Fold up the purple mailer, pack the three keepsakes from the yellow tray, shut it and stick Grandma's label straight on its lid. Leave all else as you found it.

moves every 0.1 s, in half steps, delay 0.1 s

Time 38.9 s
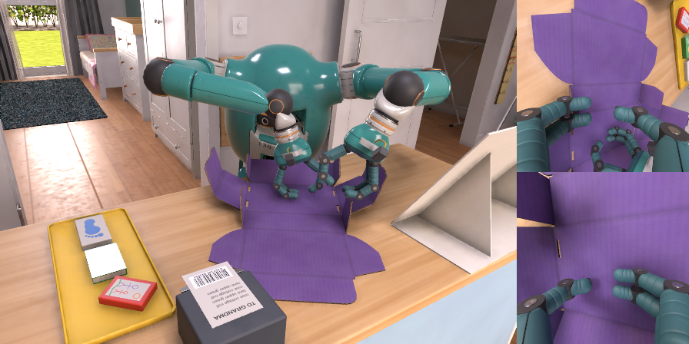C525 R532613463532594485406533504025t500478629i512521631m488519631e443549492 L544592426455589492411455505027t500522629i512478631m488479630e611551495

L495516445491496496500
L500508477
Rm500510507
hold
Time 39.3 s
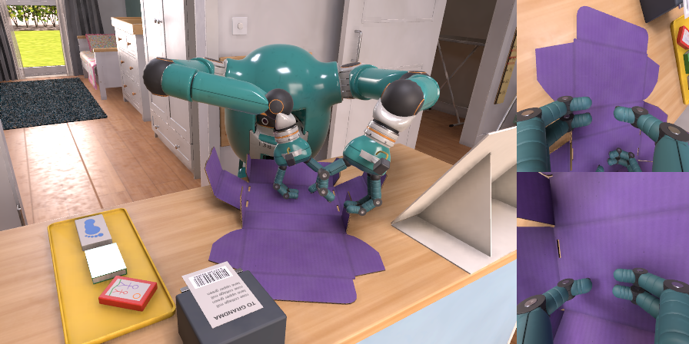C525 R532613463532594485406533504026t500478629i512521631m488520631e443549492 L543594417457589487410457505027t500522629i512478631m488479630e600553491

hold
hold
Rm500510507 L503504495
L502506493
hold
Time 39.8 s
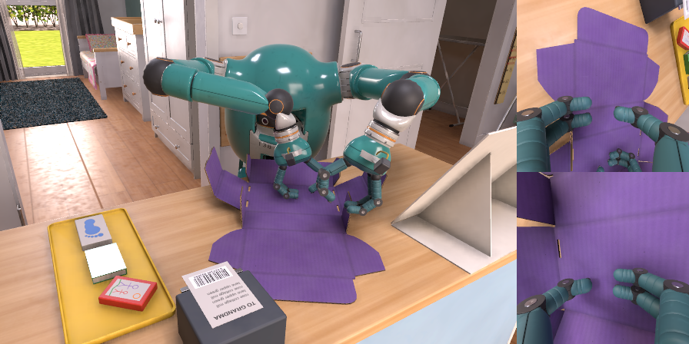C525 R532613463532594485406533504026t500478629i512521631m488520631e443549492 L544594417457589486410458505027t500522629i512478631m488479630e601553491

L500504494
hold
Rm500511507
L501506498
L504524505
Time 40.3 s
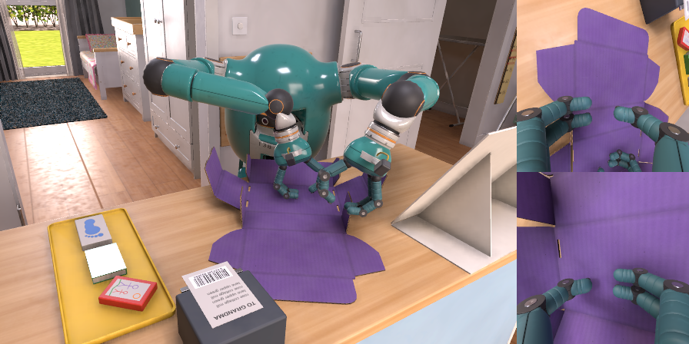C525 R532613463532594485406533504026t500478629i512521631m488520631e443549492 L544594416457589487410458505027t500522629i512478631m488479630e600553491

L505540511
L507534517
L503520520
Rm500511508 L501506520
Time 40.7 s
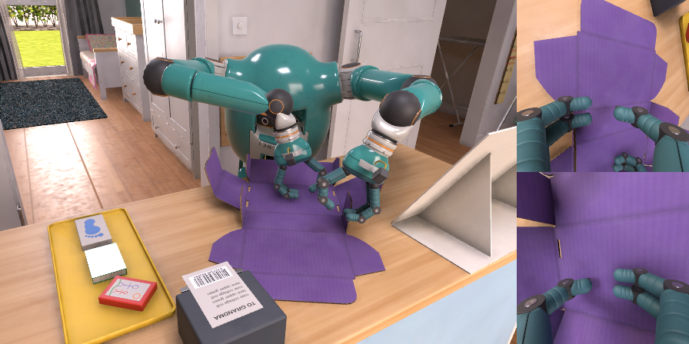C525 R532613463532594485406533504026t500478629i512521631m488520631e443549492 L544600419458590486409458505027t500522629i512478631m488479630e605555492

L501500520
L502490524
L504484528
L501486535498498501500e536480519
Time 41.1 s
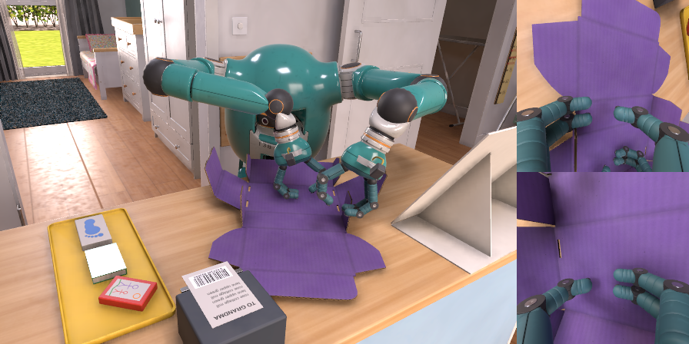C525 R532613463532594485406533504026t500478629i512521631m488520631e443549492 L545599424457589486410458505027t500522629i512478631m488479630e611554494

L503492541494496500500m500499501
L502500547492496500500
L503508549492494500500m500497502
Rm500512508 L504514551492492502500m500494503
